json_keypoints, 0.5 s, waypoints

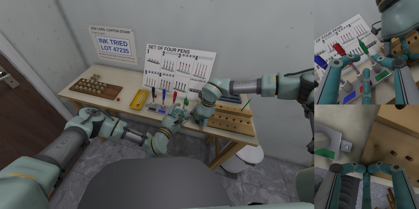R 484 -262 14, 0 0 -100, -49 -87 0, 7, tips 0 -11 132, 10 6 132, -10 6 132. L 514 -148 84, 82 -57 1, -57 -82 0, 37, tips 0 26 147, 23 -13 147, -23 -13 147. Base. Camera 104 -6 595, 66 -3 -75, -5 -100 0
{"right": {"points": [483.3, -261.8, 134.3, 490.2, -250.1, 14.3, 477.0, -273.3, 14.3], "thumb": [0.0, -10.6, 131.8], "index": [10.0, 5.8, 131.9], "middle": [-10.3, 6.0, 132.0]}, "left": {"points": [415.5, -79.2, 83.5, 497.9, -170.9, 84.3, 530.2, -124.3, 84.1], "thumb": [0.0, 26.4, 146.7], "index": [22.9, -12.8, 146.5], "middle": [-22.9, -13.2, 146.6]}, "base": [0.0, 0.0, 0.000]}

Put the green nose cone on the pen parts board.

{"right": {"points": [483.3, -261.8, 133.7, 492.1, -246.6, 13.8, 474.9, -276.8, 13.7], "thumb": [0.0, -15.4, 132.0], "index": [13.3, 7.0, 132.0], "middle": [-13.3, 7.1, 132.1]}, "left": {"points": [415.8, -79.1, 83.5, 498.0, -171.1, 84.2, 530.6, -124.3, 83.9], "thumb": [0.0, 27.2, 146.3], "index": [22.8, -12.8, 146.6], "middle": [-22.8, -13.2, 146.7]}, "base": [0.0, 0.1, 0.000]}
